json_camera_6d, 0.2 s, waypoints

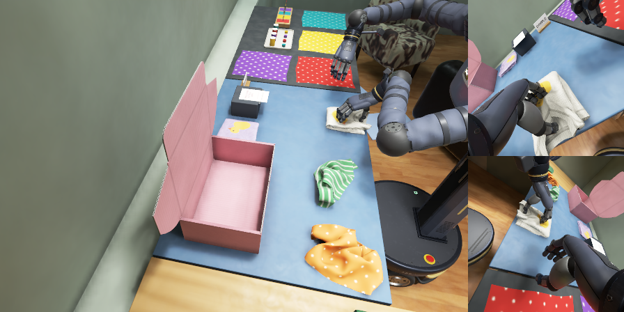R 474 -354 1270, 0 68 74, -43 67 -61, 40, tips 15 19 124, 21 74 125, 4 75 125, -12 75 122, -28 77 109. L 473 -154 1175, 1 68 73, 97 16 -16, 64, tips 15 -9 125, 21 -87 126, 4 -90 125, -13 -87 122, -28 -90 109. Base. Camera 1588, -1 -68 -73
{"right": {"position": [0.474, -0.354, 1.270], "rotation": [0.903, 0.316, -0.293, -0.431, 0.666, -0.609], "gripper": 0.040, "thumb": [0.015, 0.019, 0.124], "index": [0.021, 0.074, 0.125], "middle": [0.004, 0.075, 0.125], "ring": [-0.012, 0.075, 0.122], "little": [-0.028, 0.077, 0.109]}, "left": {"position": [0.473, -0.154, 1.175], "rotation": [0.232, -0.715, 0.659, 0.973, 0.164, -0.164], "gripper": 0.064, "thumb": [0.015, -0.009, 0.125], "index": [0.021, -0.087, 0.126], "middle": [0.004, -0.090, 0.125], "ring": [-0.013, -0.087, 0.122], "little": [-0.028, -0.090, 0.109]}, "base": [0.000, 0.000, 0.000]}

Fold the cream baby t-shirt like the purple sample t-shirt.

{"right": {"position": [0.474, -0.354, 1.270], "rotation": [0.903, 0.315, -0.292, -0.430, 0.664, -0.612], "gripper": 0.040, "thumb": [0.015, 0.019, 0.124], "index": [0.021, 0.074, 0.125], "middle": [0.004, 0.074, 0.125], "ring": [-0.012, 0.075, 0.122], "little": [-0.028, 0.077, 0.109]}, "left": {"position": [0.480, -0.152, 1.175], "rotation": [0.232, -0.715, 0.659, 0.973, 0.163, -0.166], "gripper": 0.036, "thumb": [0.016, -0.024, 0.124], "index": [0.021, -0.071, 0.125], "middle": [0.004, -0.078, 0.125], "ring": [-0.013, -0.073, 0.122], "little": [-0.027, -0.075, 0.109]}, "base": [0.000, 0.000, 0.000]}
